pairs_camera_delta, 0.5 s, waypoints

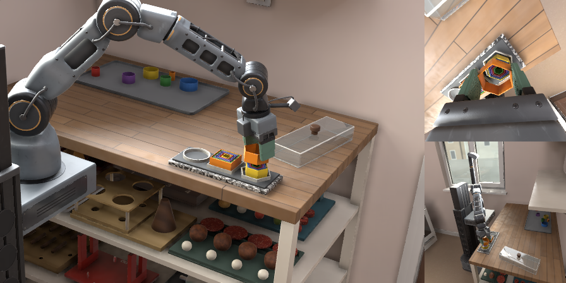R 116 17 1729, 11 85 51, 51 39 -76, 58. Base. Camera 827, 7 -90 -42

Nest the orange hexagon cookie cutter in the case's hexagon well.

position x=+2 y=+8 z=-2 rotation rx=+0.1 ry=+0.2 rz=-0.2 grip=-5 | base forward=+0 left=+0 turn_left=+0.0
